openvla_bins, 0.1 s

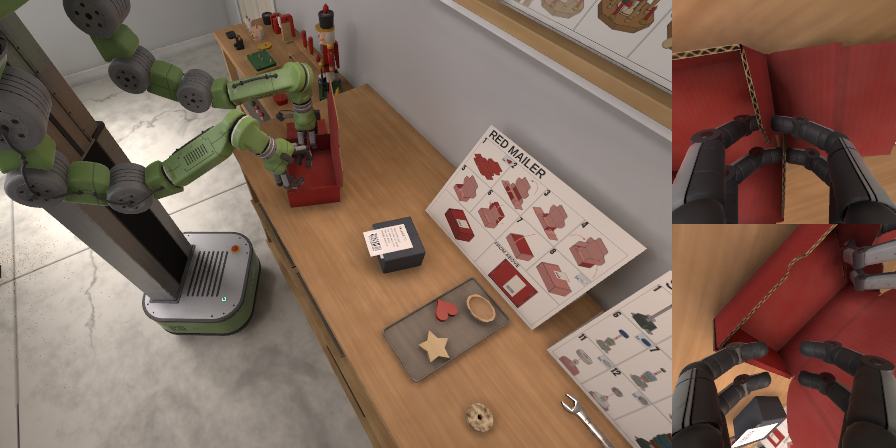R -98 -150 1033, 51 28 81, 41 -91 6, 30, tips 18 -23 131, 18 23 131, -18 23 131, -18 -22 130. L -88 -276 1212, 9 57 82, 3 -82 57, 0, tips 20 -7 131, 18 -21 140, -18 -6 131, -18 8 130. Base. Camera 870, -4 -56 -82

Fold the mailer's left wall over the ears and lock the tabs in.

121 126 130 131 132 156 60 128 128 128 128 128 128 128 128 128 128 128 128 128 128 128 128 128 128 0 128 128 128 128 128 128 128 128 128 128 128 128 128 128 128
